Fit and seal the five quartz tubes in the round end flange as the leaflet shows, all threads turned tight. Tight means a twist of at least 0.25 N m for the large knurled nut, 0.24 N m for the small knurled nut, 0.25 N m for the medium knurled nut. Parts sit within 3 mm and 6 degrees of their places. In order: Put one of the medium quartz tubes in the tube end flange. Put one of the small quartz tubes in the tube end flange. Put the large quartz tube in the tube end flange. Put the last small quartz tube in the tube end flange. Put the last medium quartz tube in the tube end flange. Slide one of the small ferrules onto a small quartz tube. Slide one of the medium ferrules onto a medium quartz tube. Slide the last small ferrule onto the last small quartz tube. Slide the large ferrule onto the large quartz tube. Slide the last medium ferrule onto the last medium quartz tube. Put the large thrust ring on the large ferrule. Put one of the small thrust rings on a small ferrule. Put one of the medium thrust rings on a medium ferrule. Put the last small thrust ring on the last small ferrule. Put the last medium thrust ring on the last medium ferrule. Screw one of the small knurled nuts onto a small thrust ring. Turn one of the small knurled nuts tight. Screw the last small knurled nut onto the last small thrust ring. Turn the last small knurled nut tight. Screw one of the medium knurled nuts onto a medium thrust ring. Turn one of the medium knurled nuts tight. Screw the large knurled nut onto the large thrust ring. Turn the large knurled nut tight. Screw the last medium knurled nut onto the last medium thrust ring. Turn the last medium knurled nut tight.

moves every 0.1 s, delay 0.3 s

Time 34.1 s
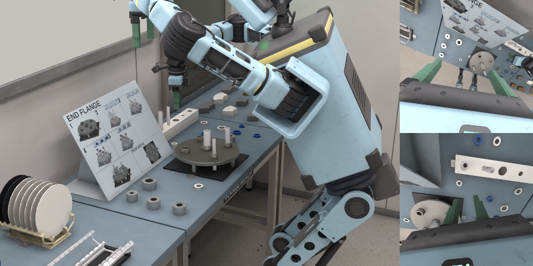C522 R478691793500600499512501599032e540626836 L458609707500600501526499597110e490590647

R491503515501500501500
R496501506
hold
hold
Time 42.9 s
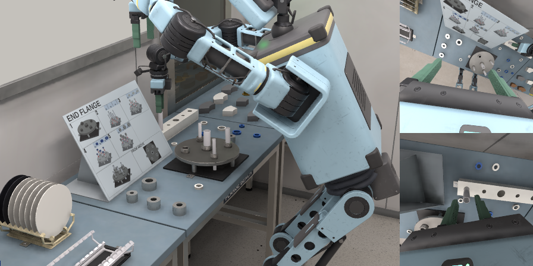C522 R463696795500600500512500599038e531629828 L458609707500600501526499597110e490590647

R500509500
hold
hold
R500499500500500500476
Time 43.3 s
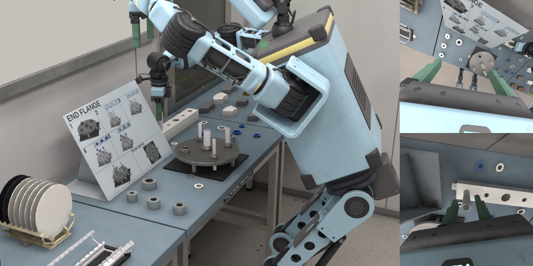C522 R463704795500600500512500599038e530633827 L458609707500600501526499597110e490590647

hold
hold
hold
R500499500
R500491500
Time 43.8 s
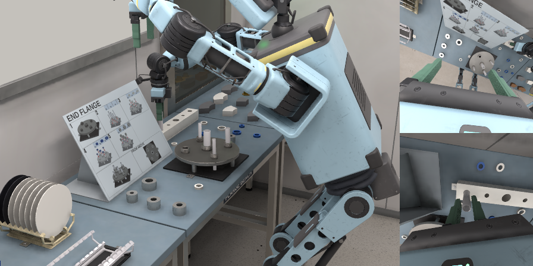C522 R463704795500600500512500599018e530633827 L458609707500600501526499597110e490590647

R500481500500500500496
R500471500e501483501
R501466499e502480501
R502460496
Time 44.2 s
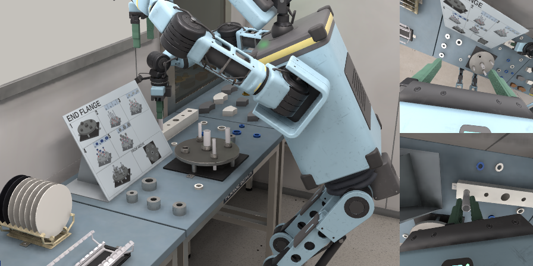C522 R463701795500600500512500599017e530633828 L458609707500600501526499597110e490590647

R504458492
R509465479
R515475465
R519489456
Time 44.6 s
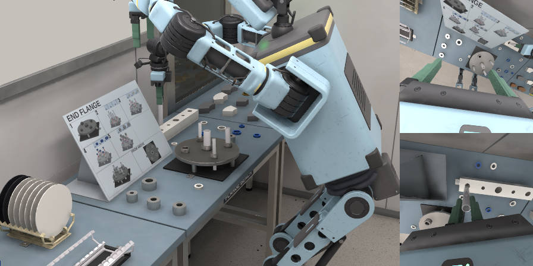C522 R463686794500600500512500599017e531625828 L458609707500600501526499597110e490590647

R521498451e492492489
R522505449
R522507449
R521507450
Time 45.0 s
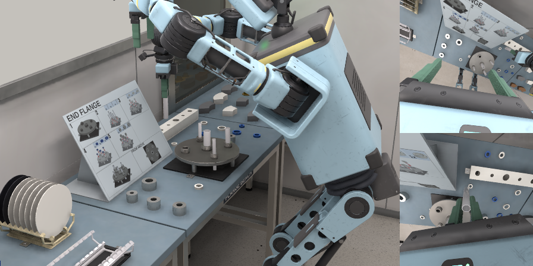C522 R470677778500600500512500599017e531619826 L458609707500600501526499597110e490590647

R521508451
R521509452
R520508455e486499474
R515507465e489497477
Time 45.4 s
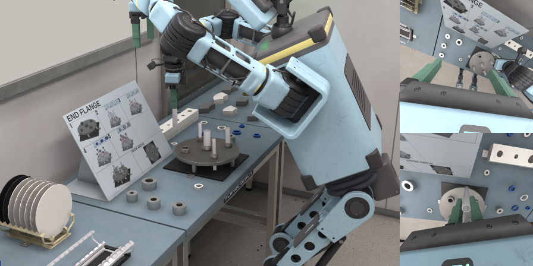C522 R479679756499600500512500599017e525618818 L458609707500600501526499597110e490590647

R509506478e493500485
R505504489499500499500
hold
hold
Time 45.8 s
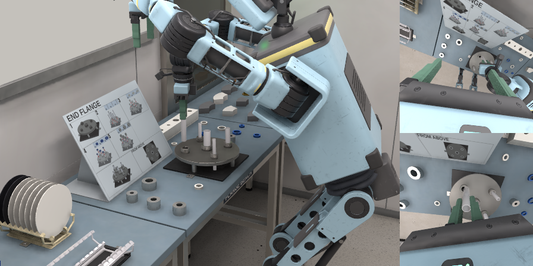C522 R486683738499600500512500599017e519617808 L458609707500600501526499597110e490590647

hold
hold
R499505500
R499510500
R500511500
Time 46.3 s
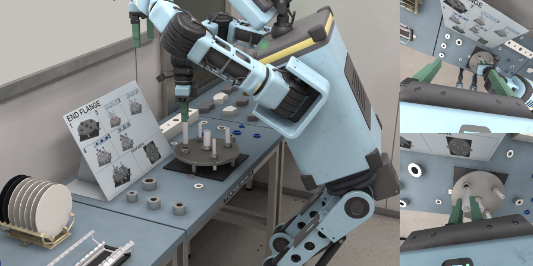C522 R487683737500600500512500599017e518618806 L458609707500600501526499597110e490590647

R500510500
R500512500
R500516500
R500522500
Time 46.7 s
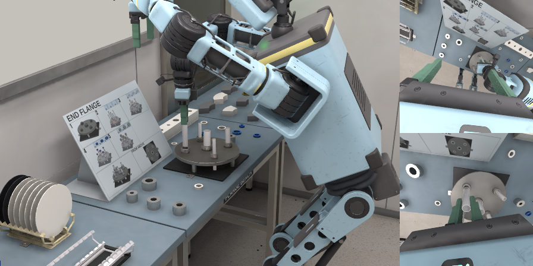C522 R486687737500600500512500599017e518620806 L458609707500600501526499597110e490590647

R500527500
R500527500
R500524500
R500514499
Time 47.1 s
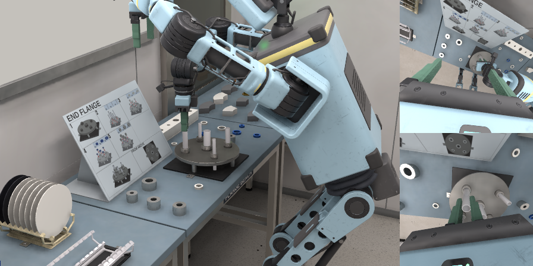C522 R487694737500600500512500599017e517624805 L458609707500600501526499597110e490590647

hold
R500501500
hold
hold
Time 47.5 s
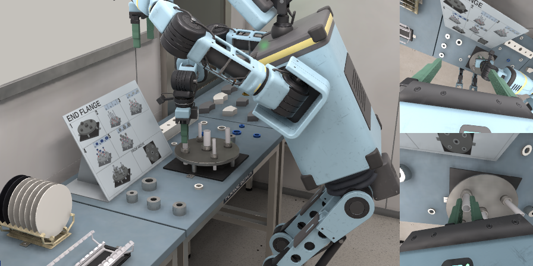C522 R486703737500600500512500599018e516629805 L458609707500600501526499597110e490590647

R500501500500500500515
hold
hold
hold
R500495500500502500500
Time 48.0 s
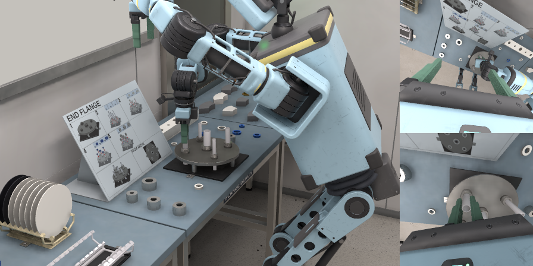C522 R486703737500600500512500599026e516629805 L458609707500600501526499597110e490590647

R500487500500505500500
R500478502500507500500e502485502
R499471504500507500500e504481505
R497471513500507500509e507483511
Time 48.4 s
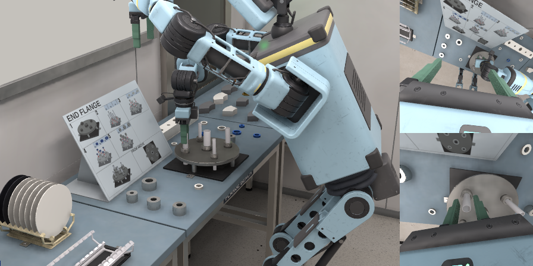C522 R486702737500600500514500599032e516629805 L458609707500600501526499597110e490590647

R493478527500507500500e511489520
R490486539500508500500e515493527
R489492547500508500500e518495530
R488496550500507500500
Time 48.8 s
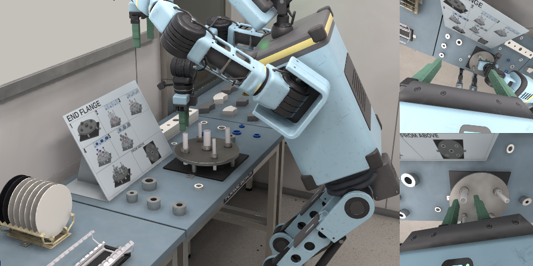C522 R486691741500600500524500597041e518622807 L458609707500600501526499597110e490590647

R488502550500507500500
R488509547500508500500
R488517546501508500500
R490527539501507500500
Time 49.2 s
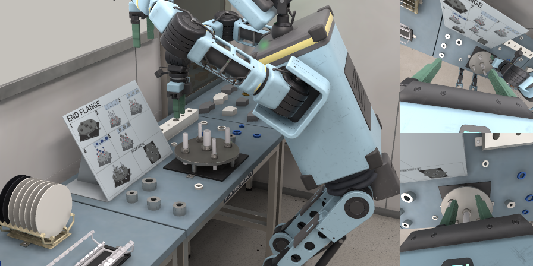C522 R481687761500600500535501594041e526620820 L458609707500600501526499597110e490590647

R493538528500507500500
R495544518500508500500e502520504
R497546511500508500500e498520499
R499540505500506500500
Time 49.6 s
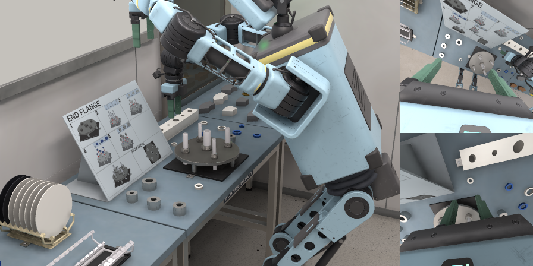C522 R477697779500600500546500589041e532625829 L458609707500600501526499597110e490590647

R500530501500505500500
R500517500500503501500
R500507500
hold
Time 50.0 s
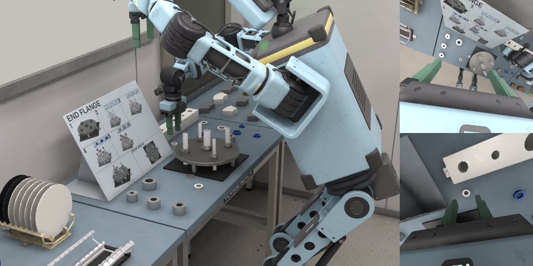C522 R476715784501600500555500584041e532634829 L458609707500600501526499597110e490590647

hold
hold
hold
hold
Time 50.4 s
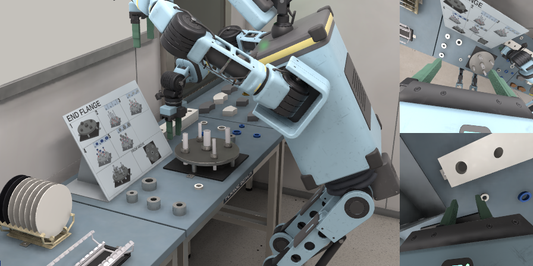C522 R476718784500600500556500583041e532637829 L458609707500600501526499597110e490590647

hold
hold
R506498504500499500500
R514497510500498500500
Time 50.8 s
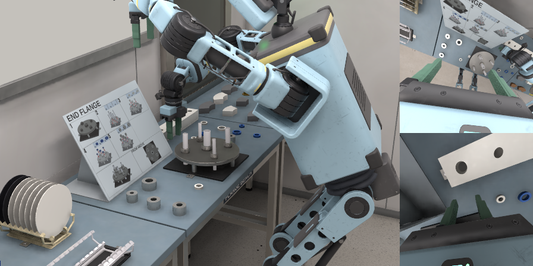C522 R476718784500600500556500583041e532637829 L458609707500600501526499597110e490590647

R525500519500497500500
R533504525500496500500
R534506526500496500500
R529506521500497499500
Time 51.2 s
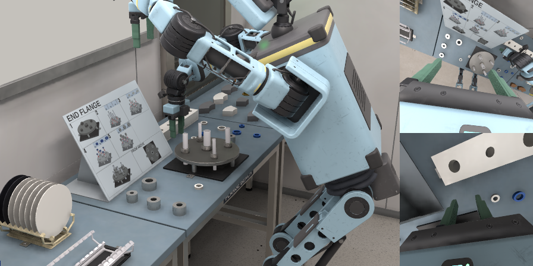C522 R480717787499600500554500584041e534636832 L458609707500600501526499597110e490590647

R518509513500498499500
R508513506
R503516502e500504500
R500515500e497504498
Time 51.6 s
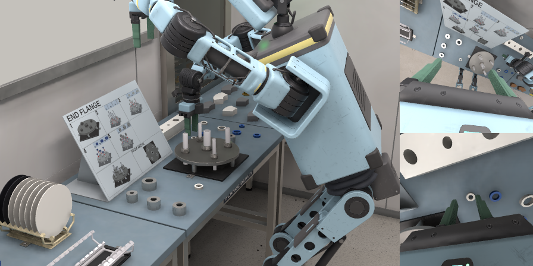C522 R493720797500600500550500587041e547636842 L458609707500600501526499597110e490590647

R499509500e497503498
R500503500
hold
R500500500500500500476
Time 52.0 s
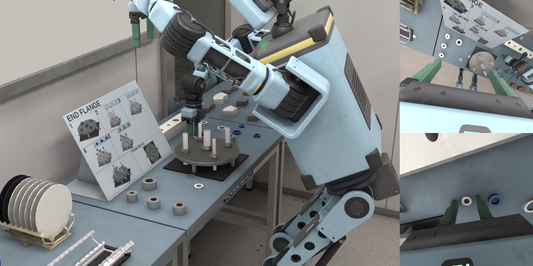C522 R494726797500600500550500587041e547638842 L458609707500600501526499597110e490590647

hold
R500500500
hold
hold
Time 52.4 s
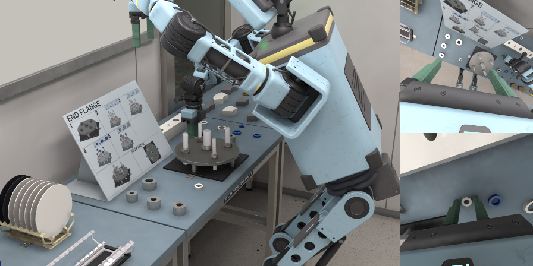C522 R494726797500600500550500587025e547639842 L458609707500600501526499597110e490590647

R500500500500500500494
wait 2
R501490499
R503480495
R511472485
R519469474
R523469465
